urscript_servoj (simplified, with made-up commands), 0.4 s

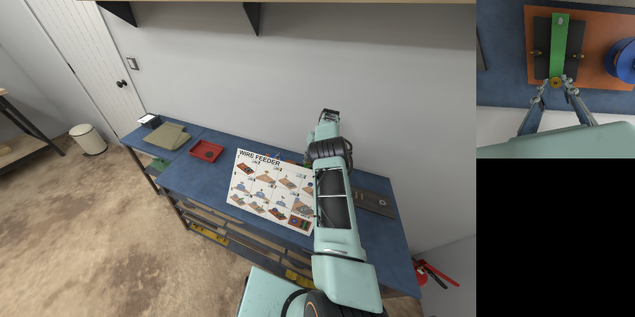R joints -11 77 -32 34 33 74 156, 729 25 888, 0 0 -100, -30 96 0, 26. Torso joints 404. Base. Camera -5 165 1542, 65 26 -71, 37 -93 0
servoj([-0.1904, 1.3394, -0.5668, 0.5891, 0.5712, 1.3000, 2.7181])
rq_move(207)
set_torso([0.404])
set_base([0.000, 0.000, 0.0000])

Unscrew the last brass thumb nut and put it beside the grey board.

servoj([-0.1887, 1.3322, -0.5440, 0.5980, 0.5478, 1.2916, 2.5468])
rq_move(255)
set_base([0.000, 0.000, 0.0002])
